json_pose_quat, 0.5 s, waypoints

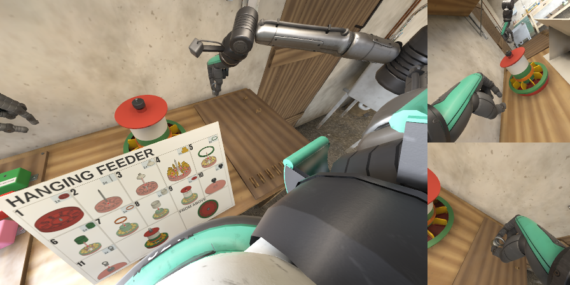R 473 -290 224, 0 0 -100, 99 -16 0, 7, tips 16 31 124, 16 61 125, 7 45 63, -10 43 56, -22 42 51. L 556 230 239, 6 -33 -94, -17 93 -33, 6, tips 15 -32 125, 16 -62 126, 6 -44 74, -10 -40 66, -21 -39 60. Base. Head -31 50. Camera 88 -40 518, 50 -33 -80, -52 -85 3
{"right": {"position": [0.473, -0.290, 0.224], "rotation": [0.000, -0.762, -0.647, 0.000], "gripper": 0.007, "thumb": [0.016, 0.031, 0.124], "index": [0.016, 0.061, 0.125], "middle": [0.007, 0.045, 0.063], "ring": [-0.010, 0.043, 0.056], "little": [-0.022, 0.042, 0.051]}, "left": {"position": [0.556, 0.230, 0.239], "rotation": [0.017, -0.087, 0.982, -0.169], "gripper": 0.006, "thumb": [0.015, -0.032, 0.125], "index": [0.016, -0.062, 0.126], "middle": [0.006, -0.044, 0.074], "ring": [-0.010, -0.040, 0.066], "little": [-0.021, -0.039, 0.060]}, "base": [0.000, 0.000, 0.000], "head": [-0.549, 0.878]}

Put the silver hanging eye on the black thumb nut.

{"right": {"position": [0.490, -0.173, 0.261], "rotation": [0.004, -0.754, -0.657, -0.002], "gripper": 0.000, "thumb": [0.016, 0.036, 0.123], "index": [0.016, 0.054, 0.124], "middle": [0.006, 0.045, 0.064], "ring": [-0.010, 0.042, 0.056], "little": [-0.021, 0.041, 0.052]}, "left": {"middle": [0.006, -0.044, 0.075], "ring": [-0.010, -0.041, 0.066]}}
